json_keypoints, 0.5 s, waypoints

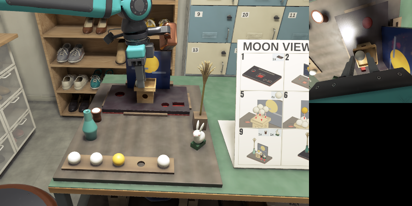R 452 435 102, 8 2 -100, -32 95 0, 34. Camera 729 -166 433, -31 79 -53, 93 36 0
{"arm": {"points": [442.4, 432.1, 221.6, 460.8, 409.6, 102.1, 443.8, 460.5, 102.0]}}

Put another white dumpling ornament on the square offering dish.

{"arm": {"points": [461.3, 395.0, 254.9, 485.7, 367.5, 135.9, 464.3, 430.6, 135.5]}}
